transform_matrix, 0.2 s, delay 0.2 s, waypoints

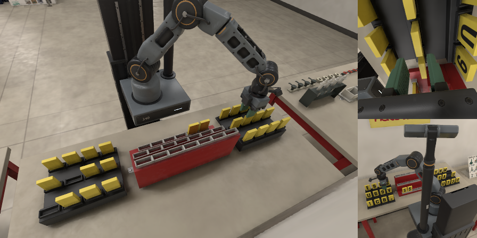R 401 346 130, 1 -1 -100, 100 -4 1, 32. Base. Camera 730 -173 658, -57 32 -76, 42 91 6
matrix: 0.037 0.999 0.006 0.401 0.999 -0.037 -0.005 0.346 -0.005 0.006 -1.000 0.130; gripper: 0.032
base: 0.000 0.000 0.000

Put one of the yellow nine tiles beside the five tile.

matrix: 0.041 0.999 0.007 0.406 0.999 -0.041 -0.008 0.369 -0.007 0.007 -1.000 0.126
